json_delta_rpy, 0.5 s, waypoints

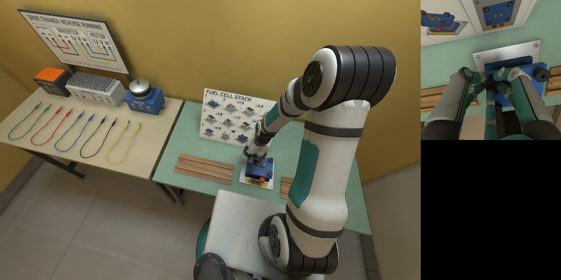R 444 83 91, 0 0 -100, -91 -42 0, 23, tips 0 -20 146, 20 -6 145, 11 15 146, -12 15 146, -19 -6 146. Base. Camera 8 204 909, 50 13 -86, 25 -97 0

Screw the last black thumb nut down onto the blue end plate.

{"arm": {"position": {"x": -0.4, "y": 0.1, "z": 7.3}, "rotation": {"roll": -0.1, "pitch": 0.1, "yaw": 45.6}, "grip": 0.24, "thumb": {"thumb_x": 0.0, "thumb_y": -8.9, "thumb_z": 0.2}, "index": {"index_x": 5.8, "index_y": -2.2, "index_z": 0.9}, "middle": {"middle_x": 4.3, "middle_y": 6.3, "middle_z": 0.4}, "ring": {"ring_x": -3.6, "ring_y": 5.5, "ring_z": 0.1}, "little": {"little_x": -5.4, "little_y": -2.4, "little_z": -0.6}}}
